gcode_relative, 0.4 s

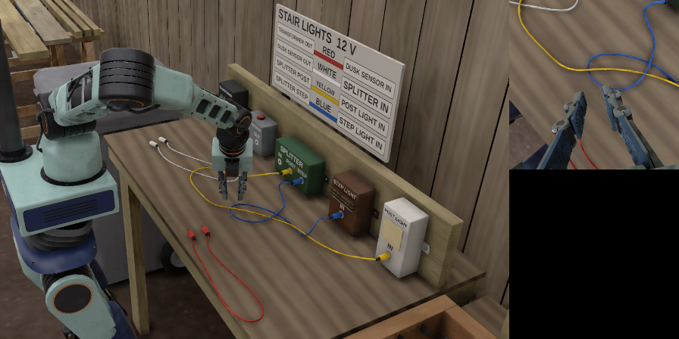R 400 -96 940, 18 31 -93, 87 -49 1, 28. Base. Camera -215 -1240 1778, 44 74 -51, 87 -49 3

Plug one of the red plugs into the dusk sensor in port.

G91 G1 X-61.1 Y-13.5 Z-9.5 A-0.5 B-0.1 C19.9 S27.7
